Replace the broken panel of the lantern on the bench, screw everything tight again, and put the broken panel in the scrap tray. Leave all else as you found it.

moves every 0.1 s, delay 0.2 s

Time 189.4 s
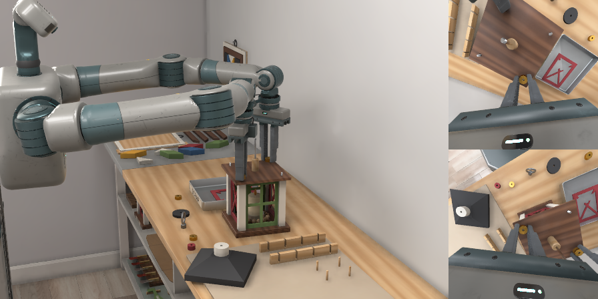C519 R514684735500600500546500589023e493607653 L537684774501600501435500576022e458617808

R501499500499572499500e499492506 L498500500501571501500
R500499499499568500500 L498500500501568501500
R500499499499549500500 L498500500501549500500
hold
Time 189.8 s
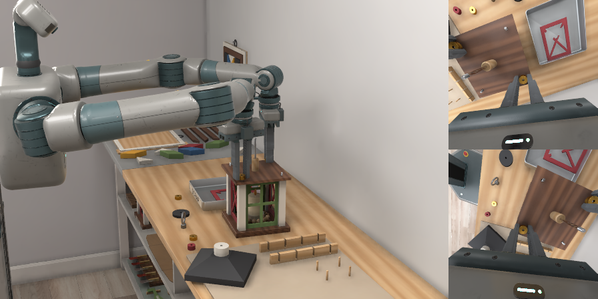C519 R514684735500600500598500518023e492604654 L537684774501600500520500598022e458617808

R500499499499509500500
hold
hold
hold
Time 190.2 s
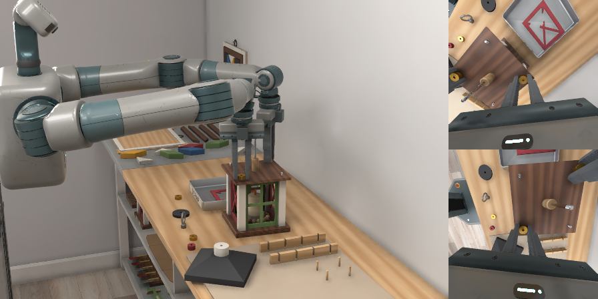C519 R514684735500600500600500504023e492603654 L537684774501600500534500594022e458618808

R500499499499492500510 L498500501501492500510e502497494
R500499499499481500509 L498500500501481500509
R500499499499462500500 L499499500500462500500
R499499500500446500500 L499498499500446500500
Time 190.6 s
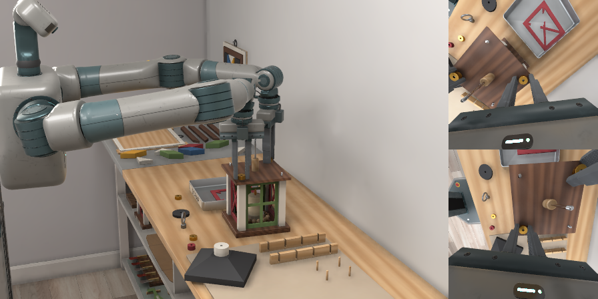C519 R514684735500600500599500511032e492604654 L537684774501600501527499596031e458617808

R498499500500435500500e501506501 L499498500500434500500
R498499500500430500500 L498499500500430499500
R498499500500429500500 L498499500500429499500e501499496
R499499500500428500500 L498499501499429499500
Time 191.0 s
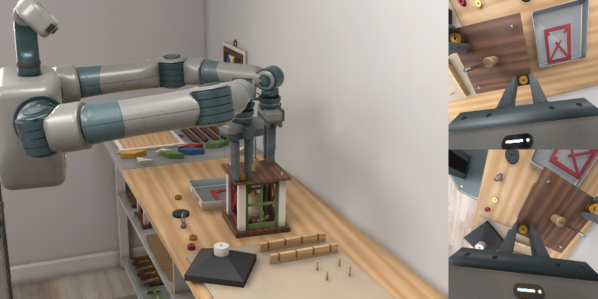C519 R514684735500600500571500571032e492605654 L537684774500600501461499592031e458617807

R499500500500428500500 L499499501499428499500
R499500500500429500500 L498499501499428500500e502500495
R499499500500429501500 L498499500500428500500
R499499500500429501500 L498499500500428500500
